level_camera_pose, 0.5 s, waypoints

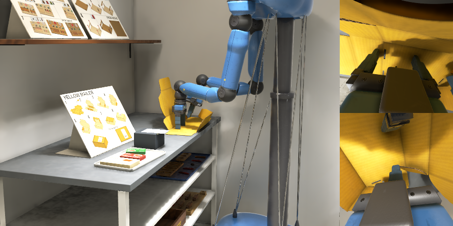R 116 441 2578, -34 94 3, -89 -34 30, 0. L 59 477 2435, 0 100 0, 29 0 96, 94. Base. Camera 492, 0 16 99, 100 0 0
R529610894466594503411466530000 L515619859500600500529500596094 B500500500

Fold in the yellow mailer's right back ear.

R536596895487599502405487530040 L515622859500600500530500595094
